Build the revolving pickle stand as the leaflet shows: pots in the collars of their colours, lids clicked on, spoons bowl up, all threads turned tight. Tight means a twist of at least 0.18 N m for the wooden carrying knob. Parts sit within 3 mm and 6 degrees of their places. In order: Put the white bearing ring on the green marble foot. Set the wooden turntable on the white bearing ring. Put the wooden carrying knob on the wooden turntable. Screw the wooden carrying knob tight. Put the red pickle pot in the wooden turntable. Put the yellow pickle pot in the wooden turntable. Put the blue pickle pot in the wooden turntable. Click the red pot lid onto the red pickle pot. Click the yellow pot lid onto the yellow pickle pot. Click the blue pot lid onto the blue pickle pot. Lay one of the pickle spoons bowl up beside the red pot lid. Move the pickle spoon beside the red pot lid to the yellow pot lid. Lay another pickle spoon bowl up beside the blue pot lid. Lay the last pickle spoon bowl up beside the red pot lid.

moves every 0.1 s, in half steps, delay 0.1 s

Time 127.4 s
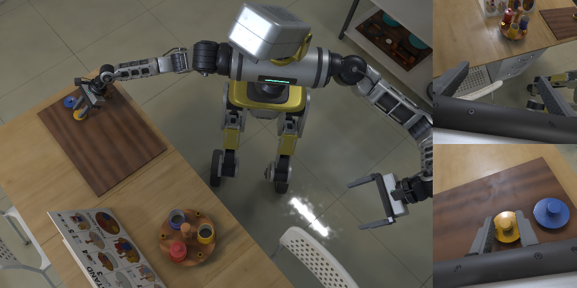C564 R365870462436564458445500584018e471828496 L600785341424564491485496599110e665786404

hold
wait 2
R503486497
R509472492
R528468477
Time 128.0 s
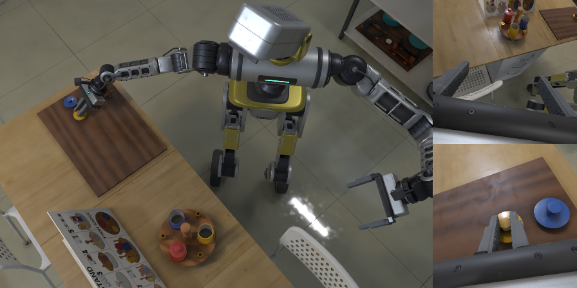C564 R366867461436564458445500584017e472828497 L600785341424564491485496599110e665786404

R549470459
R568472441500494500500
R580472428500488500500
R588474421500482500500
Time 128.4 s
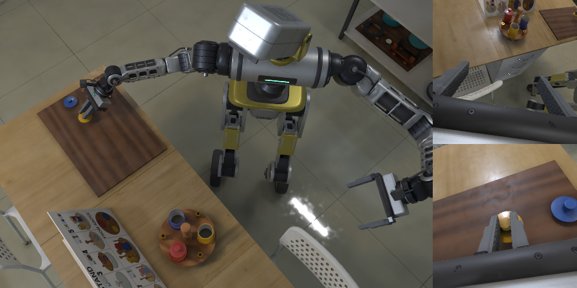C564 R377862452437565457443499582017e482830498 L600785341424565491485496599110e665786404

R590476417500476500500e544510498
R591478419499470499500
R592478417499466499500
R594478416500464500500
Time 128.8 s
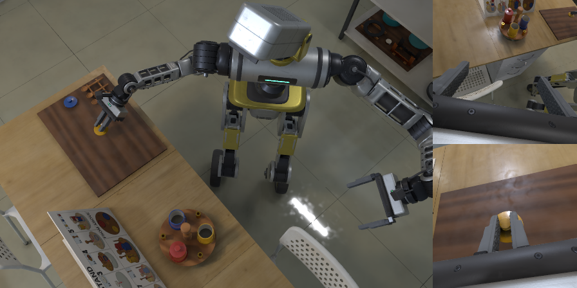C564 R397856435446565446429499571017e490831499 L600785341424565491485496599110e665786404

R594480416500462500500
R592482417499462499500
R592482417499462499500
R594482416500464500500
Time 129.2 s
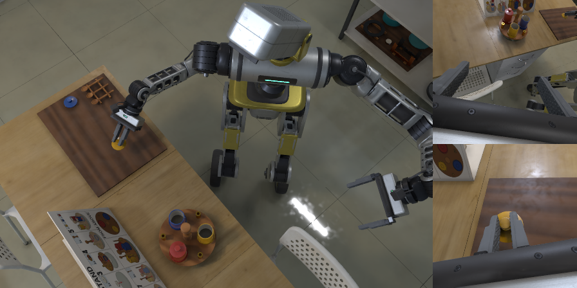C564 R417852417462565434413500549017e491831499 L600785341424564491485496599110e665786404

R594482416500464500500
R592484417500464500500
R594484419499464499500
R594484419499464499500
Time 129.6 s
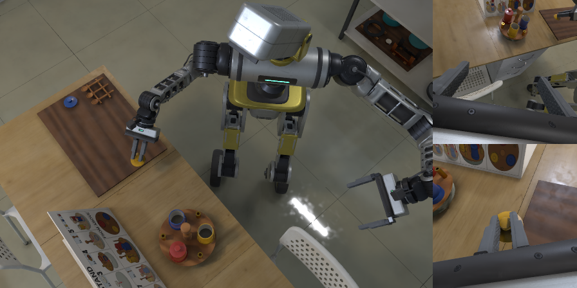C564 R437848399481565426403499524017e488833495 L600785341424565491485496599110e665786404

R594484419500464500500
R591484419500464500500
R591486419500464500500e467522433
R591488419499464499500e470520425
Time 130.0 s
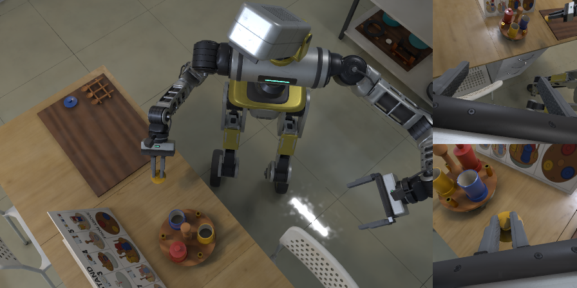C564 R458845381501565424400499498017e481838483 L600785341424565491485496599110e665786404

R590488417499464499500e472518418
R588488418500466500500
R587490417500470500500
R584494414500476500500
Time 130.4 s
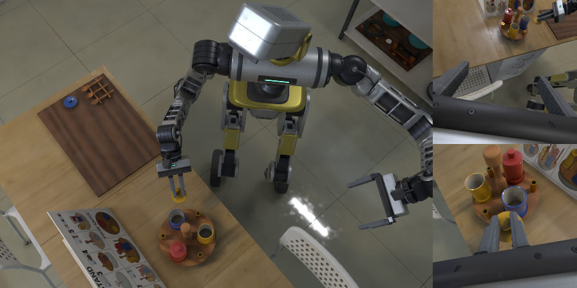C564 R477843363521565427404499472017e476841464 L600785341424565491485496599110e665786404

R577498412501482499500
R563502417500490497500e523500415
R548508425499496499500e529498431
R531508445e521498452
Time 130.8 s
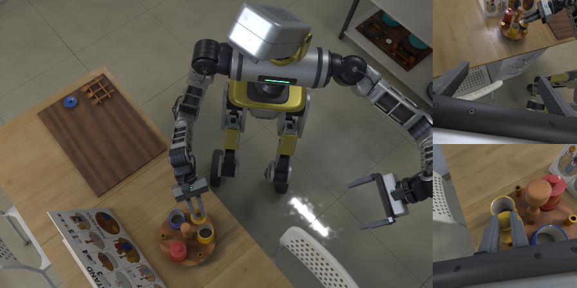C564 R493843345529565430408500461017e479841445 L600785341424565491485496599110e665786404

R517508466e512498471
R507504483e508498488
hold
hold
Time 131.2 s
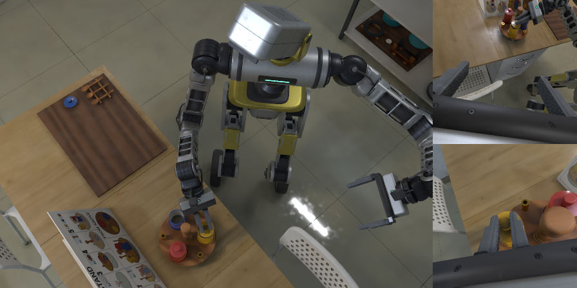C564 R496844338529565430408500461017e481841441 L600785341424564491485496599110e665786404

hold
R499504499500498500500
R497510497
R497512497
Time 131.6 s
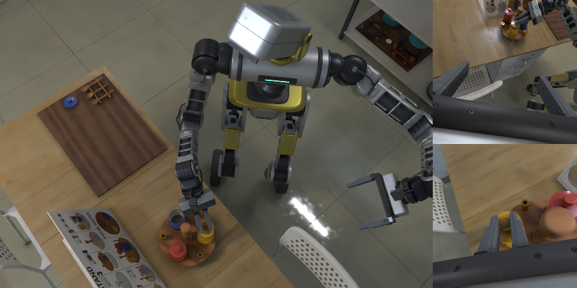C564 R496845338530565430408500460017e480841441 L600785341424564491485496599110e665786404

R500512500
R500510500
R500510500
R500510500
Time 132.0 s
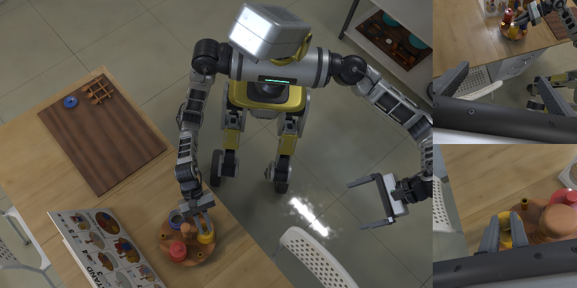C564 R496847338530564430408500460017e480841442 L600785341424564491485496599110e665786404

R500514500
R500518500
R500522500
R500526500503500500500
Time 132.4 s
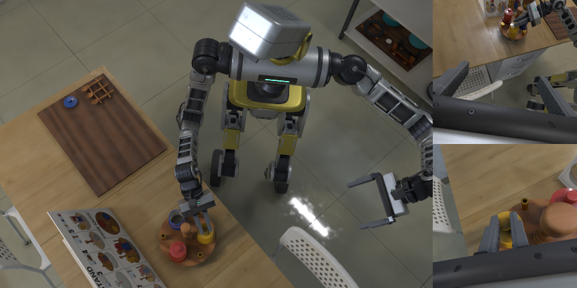C564 R496847338530563429408499460017e480841443 L600785342424564491485497599110e665786404

R500528500
hold
hold
R500522500
R500516500
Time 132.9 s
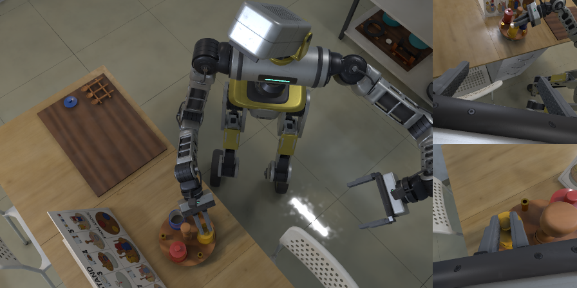C564 R496847338531562428408499460017e481841444 L600785342424564491485497599110e665786404

R500512500
R500510500
R500508500
hold
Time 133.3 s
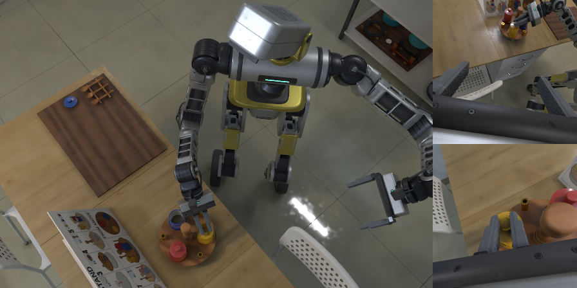C564 R496847338530563429408499460017e480841443 L600785341424564491485496599110e665786404

hold
R500500500500500500500
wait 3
R500500500500500500515
hold
hold
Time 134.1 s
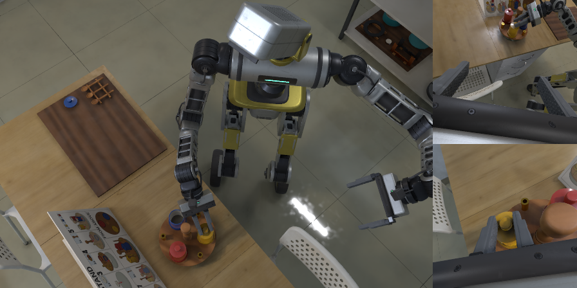C564 R496847338530563429408499460032e480841443 L600785341424564491485496599110e665786404

hold
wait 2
R493500517503500500500
R484500536
R467494559500502500500
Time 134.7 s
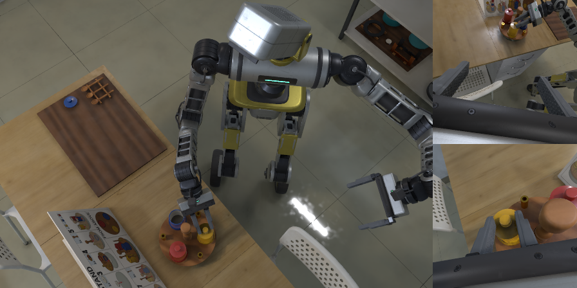C564 R494847341530564430408500460032e479841446 L600785341424564491485496599110e665786404

R452490575500504500500
R437492586500510500500e481498584
R427496589501516499500e491494592
R419498589501522499500e498488596
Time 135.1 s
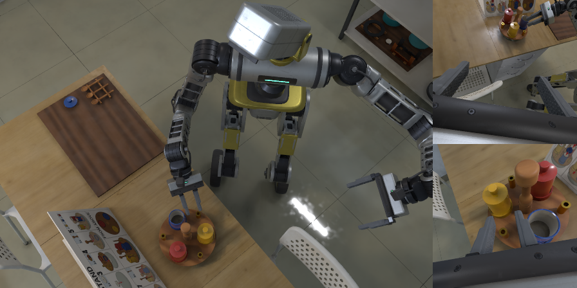C564 R481845359525564428406500467032e475841464 L600785341424564491485496599110e665786404

R413500586500528500503e506484594
R412502584501532501500e521484589
R412504584501536501500
R409504584500538500500
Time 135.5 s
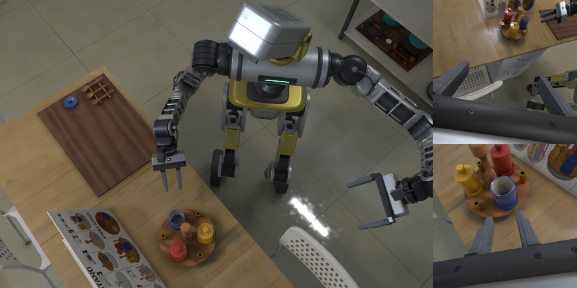C564 R463845378508565424401500490035e478837483 L600785341424564491485496599110e665786404

R407506586500538500500
R407508586500538500500
R407508586500538500500
R407508586501538499500
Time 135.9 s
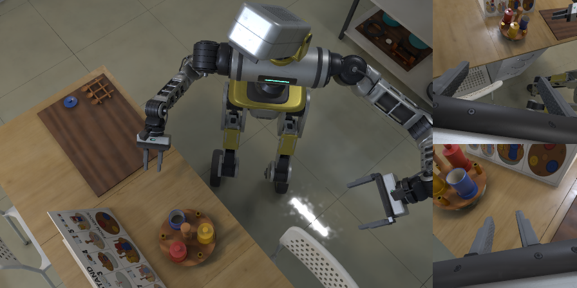C564 R443846396487564424402500517035e486832497 L600785341424564491485496599110e665786404

R407508586501538499500
R407508586501536501500
R407510586501536501500
R409510584500538500500
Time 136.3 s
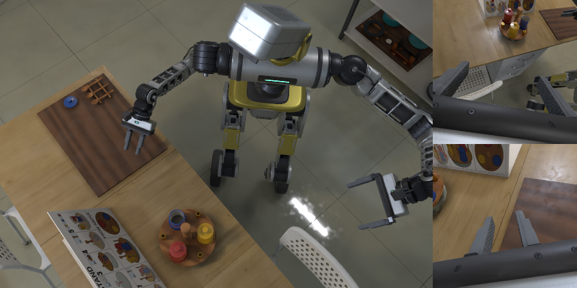C564 R422848415467565431410500543035e490828503 L600785341424564491485496599110e665786404

R409510584500538500500
R409512587501538501500
R409512587500538500500
R410512586500536500500
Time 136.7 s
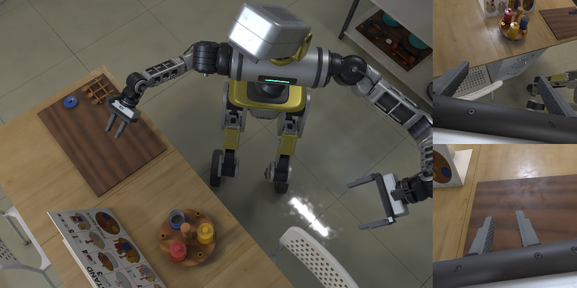C564 R402850434449565443426501567035e490828503 L600785341424564491485496599110e665786404

R410512586500536500500
R412512587501536501500
R412514587503536500500
R413516586501532499500
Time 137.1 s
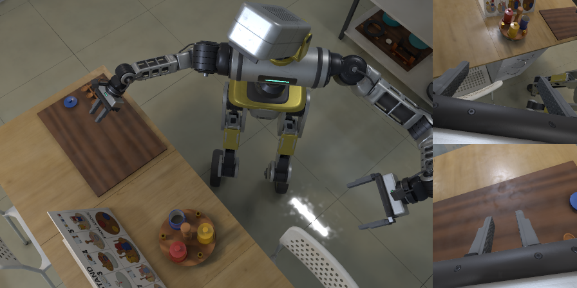C564 R383853453436565459446501584035e485828501 L600785341424564491485496599110e665786404

R413516586500526500500
R416516583500518500500
R423516579501512501500
R435514566501508501500e455486498
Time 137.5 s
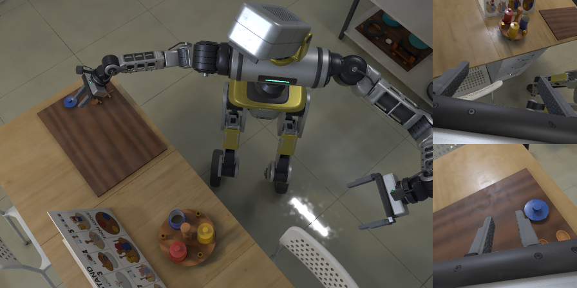C564 R365856471431565468459501591035e474825501 L600785341424564491485496599110e665786404

R452512548
R470508530
R483504518
R493502507
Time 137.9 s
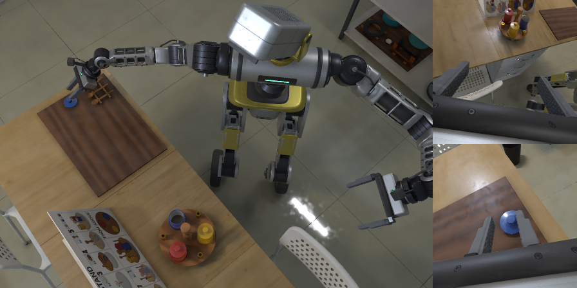C564 R357858479430565469460501592035e468823501 L600785341424564491485496599110e665786404

hold
hold
hold
R496514498
R489530497
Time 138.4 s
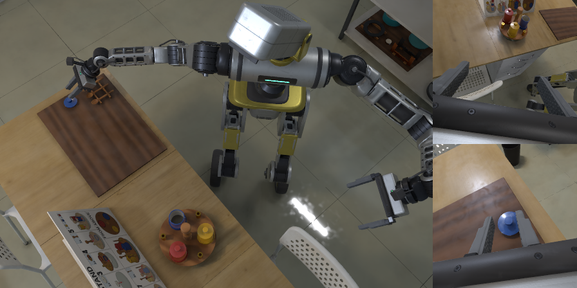C564 R357861479431565470460501592035e467823501 L600785341424564491485496599110e665786404

R483540493
R482544492501500501500
R486538494
R489526497
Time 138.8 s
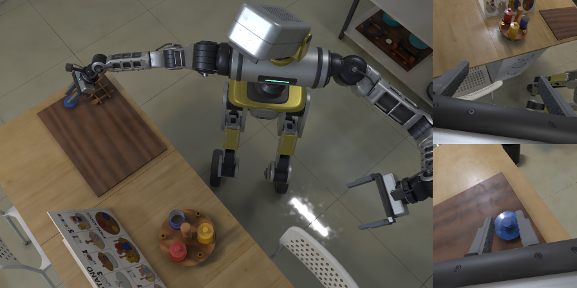C564 R353868477430565470460500592035e464824497 L600785341424564491485496599110e665786404

R495514497
hold
R501500501
R501500501500502500465
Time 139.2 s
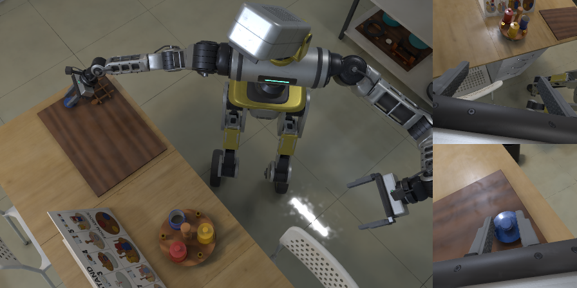C564 R353870477430565470460500592035e463824496 L600785341424564491485496599110e665786404

hold
R500500500
hold
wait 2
R503488495
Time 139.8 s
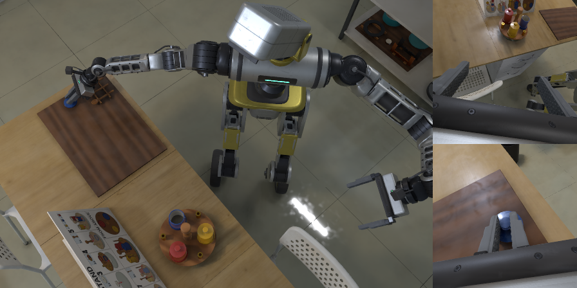C564 R353870477430565470461500592017e463824496 L600785341424564491485496599110e665786404

R512474487
R532472466500498500500
R551476443499496501500e547524498
R568476426499490501500e557528495
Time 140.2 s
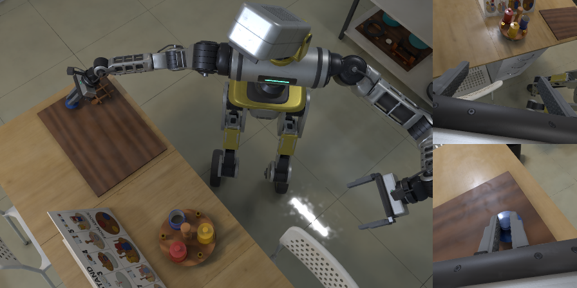C564 R359865470430565470460500592017e469827497 L600785341424565491485496599110e665786404

R578474414500484500500
R583476407500474500500
R583476404499466499500
R583476404499460499500
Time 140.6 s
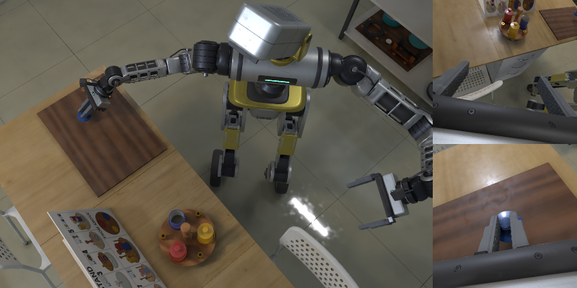C564 R377859451436564458445500583017e480830498 L600785341424565491485496599110e665786404

R586478404500458500500
R587478406500456500500
R587478406499454499500
R589478404499454499500
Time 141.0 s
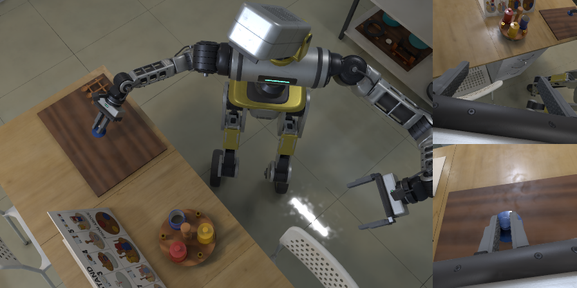C564 R398854428455565438419500559017e483828501 L600785341424564491485496599110e665786404

R589478404500456500500
R589478407500456500500
R589480407499454499500
R589480407499454499500
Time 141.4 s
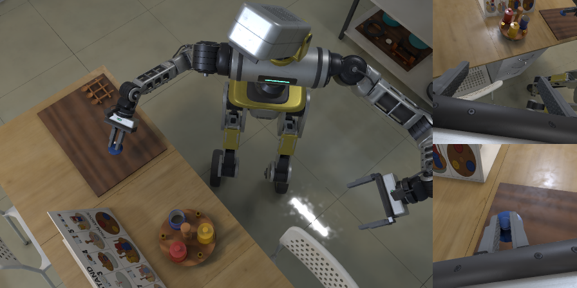C564 R415850410474565428406500534017e479827501 L600785341424564491485496599110e665786404

R589480407500456500500
R590480409500456500500e458508465
R590482411499456499500e454510455
R588482413499456499500
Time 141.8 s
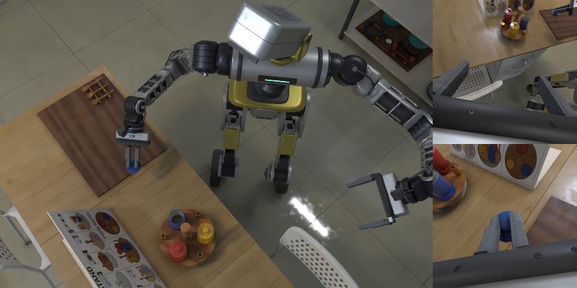C564 R435846391499565424400500501017e469829493 L600785341424564491485496599110e665786404

R587482411500458500500
R587484411500460500500
R587486411500462500500
R584488411499470499500
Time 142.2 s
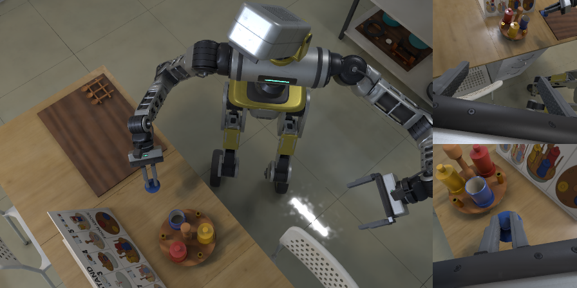C564 R454842371522565427404500471017e457830478 L600785341424565491485496599110e665786404

R578492414499478499500
R564500421500486500500e499516415
R549508432500494500500e512516430
R535510450
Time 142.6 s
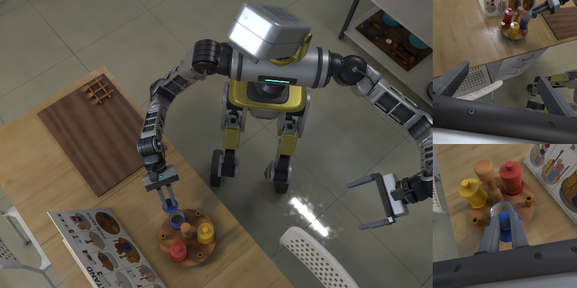C564 R468842354530565430408500460017e456832460 L600785341424565491485496599110e665786404

R522510467
R509506484
hold
hold
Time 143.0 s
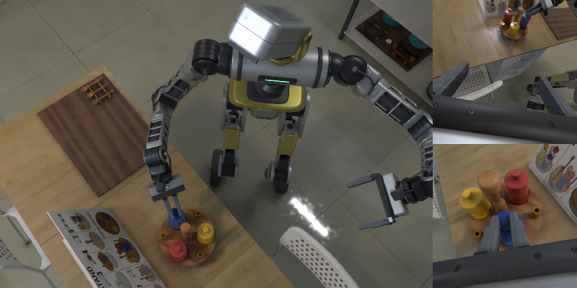C564 R471844350530565430408500460017e457833456 L600785341424564491485496599110e665786404

hold
R499504501
R499508501
R499510501
R500510500
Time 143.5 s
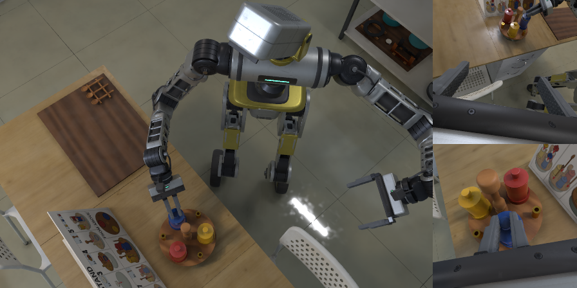C564 R471845350530565430408500460017e457833457 L600785341424564491485496599110e665786404

R500510500
R500510500
R500512500
R500512500
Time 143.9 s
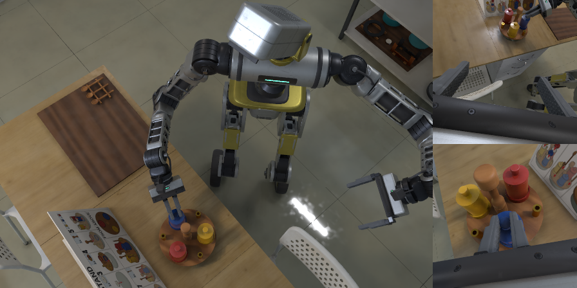C564 R471847350530564430408500460017e458834457 L600785341424564491485496599110e665786404

R500516500500500500500
R499520501
R499524501
R499526501
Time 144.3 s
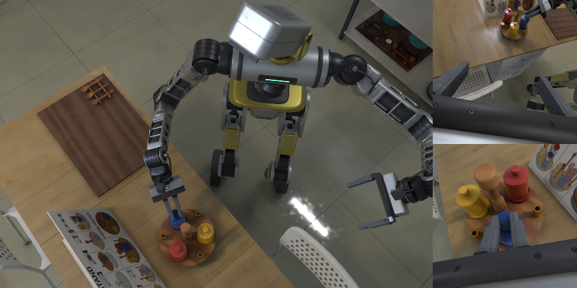C564 R471847350531562428408499460017e458834458 L600785342424564491485497599110e665786404

hold
hold
R499520501
R499514501
R499510501
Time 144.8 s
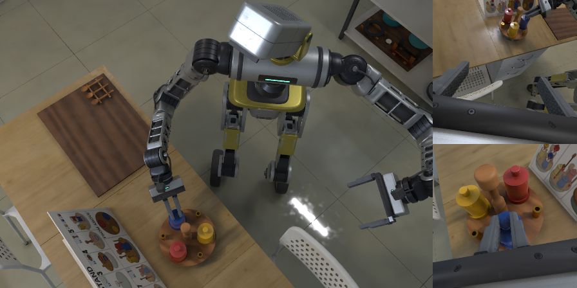C564 R471847350531562428408499460017e458834458 L600785341424564491485497599110e665786404

R499506501
hold
hold
R500500500500500500500
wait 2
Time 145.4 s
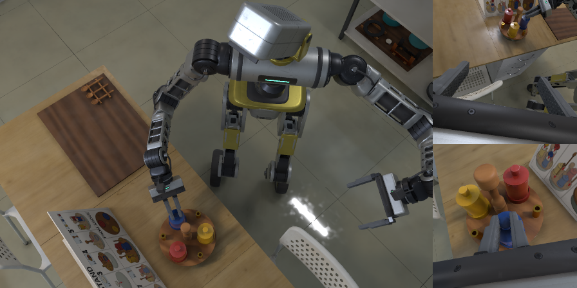C564 R471847350530563429408500460017e458834458 L600785341424564491485496599110e665786404

hold
R500500500500500500515
hold
hold
hold
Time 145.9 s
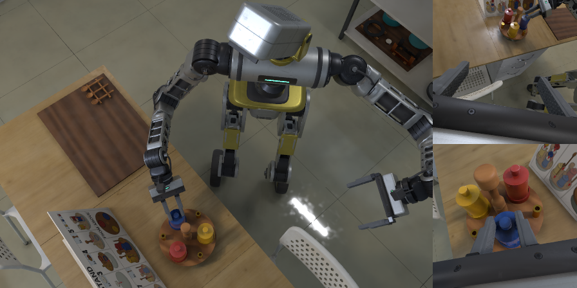C564 R471847350530563429408500460032e458834458 L600785341424564491485496599110e665786404

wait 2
R492496518503500500500
R482488540
R468482563503502500500
R456480583504506502497
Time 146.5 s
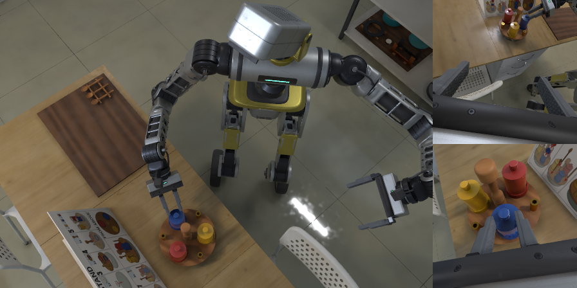C564 R467845358530565430408500461032e456832465 L600785341424564491485496599110e665786404

R444488596508512503500e495478588
R435498604512518505496e508478590
R429506607518524505500e515476586
R426512606524530506496e518474577
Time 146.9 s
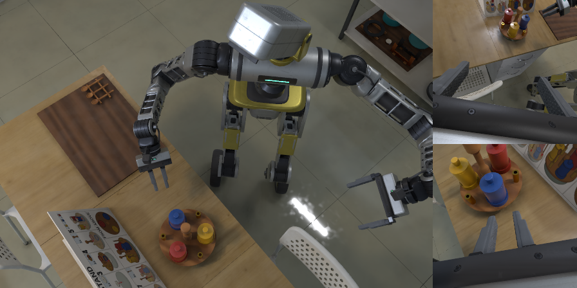C564 R454843380519571432404500473027e456827484 L600785341424564491485496599110e665786404

R425518608525534504500e525476569
R425520608527536503500
R423522609528536502500
R423522609530536500500
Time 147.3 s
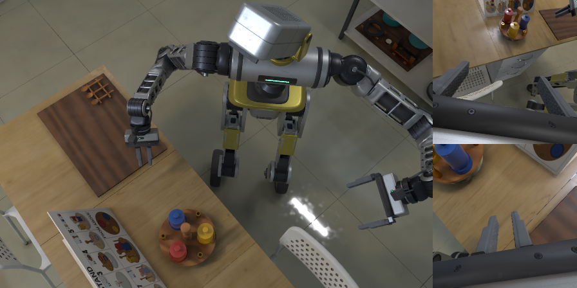C564 R437847403501583445400500498023e461821498 L600785341424564491485496599110e665786404

R426524609528536499500
R426524609527536497500
R426524609527536494500
R426522609526536493500
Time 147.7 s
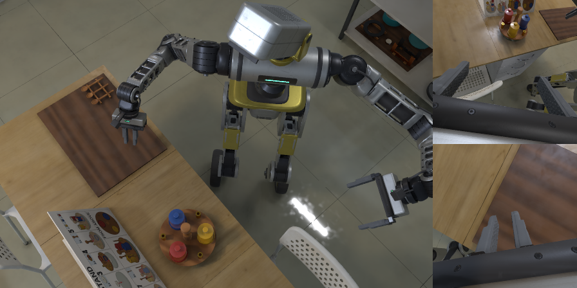C564 R419852429491594466404500528023e464816506 L600785341424564491485496599110e665786404

R427522611526536490500
R430524611526536490500
R432522610525536489500
R432522610523534487500e479482500
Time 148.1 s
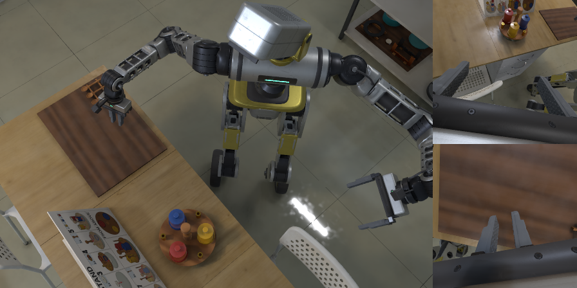C564 R406856450492598484413501549023e462810509 L600785341424564491485496599110e665786404

R432520607523534487500e471482494
R435520607522534486500e464478490
R435518607519532485500e458474486
R435516607516528485500e456474483
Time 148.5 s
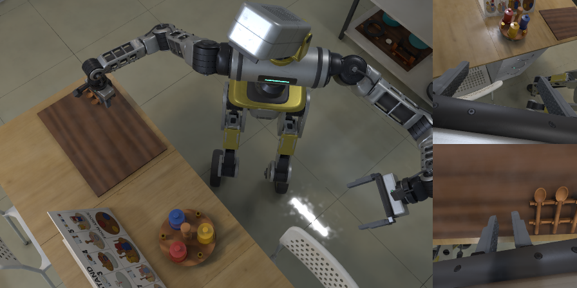C564 R392860473501600500428501569023e455806507 L600785341424564491485496599110e665786404

R435516604512520489500
R437514597507512493500
R447510579506506497500
R460506560
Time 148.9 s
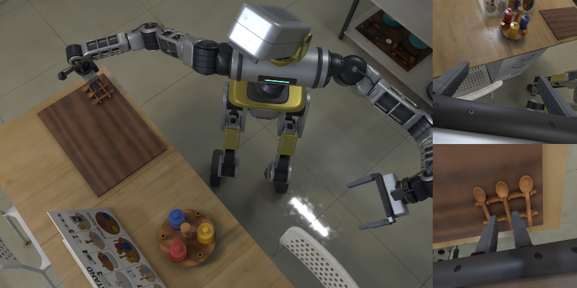C564 R379863493508599505436501577023e445800502 L600785341424564491485496599110e665786404

R475504538
R486504520501500501500
hold
R499502501
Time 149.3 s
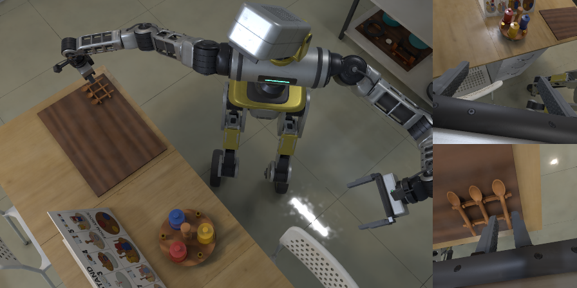C564 R375864499508599506436500577023e442798500 L600785341424564491485496599110e665786404

hold
hold
R500522500
R500542500499500501500
R500546500
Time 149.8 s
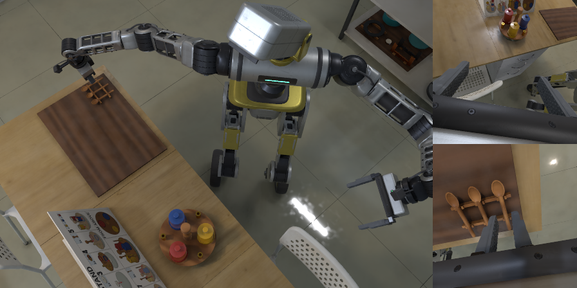C564 R375868499508600506436500577023e442800499 L600785341424564491485496599110e665786404

R500538500
R499522499
R500508500
hold
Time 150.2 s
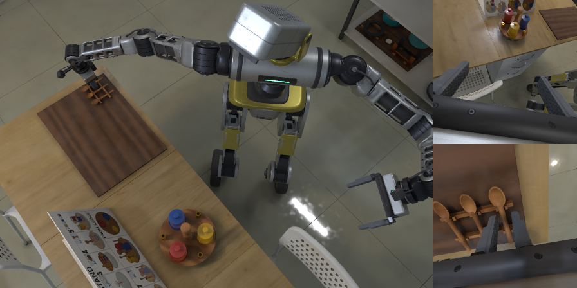C564 R375874499507600506436500577023e441802497 L600785341424564491485496599110e665786404

R500500500499500501478
hold
hold
hold
